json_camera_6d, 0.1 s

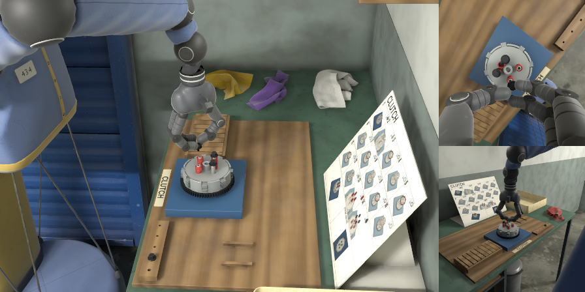R -57 -5 1562, 3 84 55, -90 27 -35, 0, tips 0 -13 158, 15 14 160, -15 5 157. Base. Camera 1805, -3 -83 -56
{"arm": {"position": [-0.057, -0.005, 1.562], "rotation": [0.437, 0.481, -0.760, -0.899, 0.266, -0.348], "gripper": 0.000, "thumb": [0.000, -0.013, 0.158], "index": [0.015, 0.014, 0.160], "middle": [-0.015, 0.005, 0.157]}, "base": [0.000, 0.000, 0.000]}

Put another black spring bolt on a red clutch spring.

{"arm": {"position": [-0.055, 0.001, 1.571], "rotation": [0.439, 0.484, -0.757, -0.898, 0.273, -0.346], "gripper": 0.000, "thumb": [0.000, -0.008, 0.155], "index": [0.015, 0.007, 0.157], "middle": [-0.015, 0.006, 0.157]}, "base": [0.000, 0.000, 0.000]}
